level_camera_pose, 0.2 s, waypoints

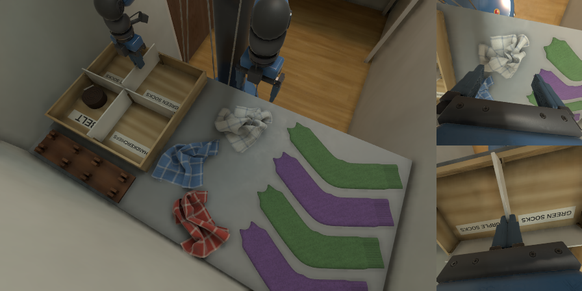R -320 622 585, 0 100 0, 88 0 -47, 4. L 88 526 386, 0 100 0, 87 0 -49, 94. Base. Camera 731, -4 93 37, 100 4 0
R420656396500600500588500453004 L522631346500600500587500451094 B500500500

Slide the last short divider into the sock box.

R420657396500600500589500454000
